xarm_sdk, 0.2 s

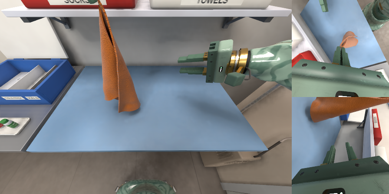R 504 -128 1043, 47 81 -34, 1 38 93, 34. L 480 103 1215, 15 -30 -94, -66 68 -32, 3. Base. Head 0 50. Camera 206 0 1229, 64 0 -77, 0 -100 0
right.set_servo_cartesian([504.5, -127.6, 1043.1, 110.2, 9.6, 153.6])
right.set_gripper_position(260)
left.set_servo_cartesian([479.5, 103.1, 1214.5, -161.3, -5.7, -137.7])
left.set_gripper_position(21)
base.move(0.0, 0.0, 0.0)
head.move(0.0, 50.0)

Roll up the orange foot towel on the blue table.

right.set_servo_cartesian([504.4, -127.5, 1043.1, 110.2, 9.6, 153.6])
left.set_servo_cartesian([479.2, 102.0, 1217.0, -161.7, -7.5, -131.1])
left.set_gripper_position(0)
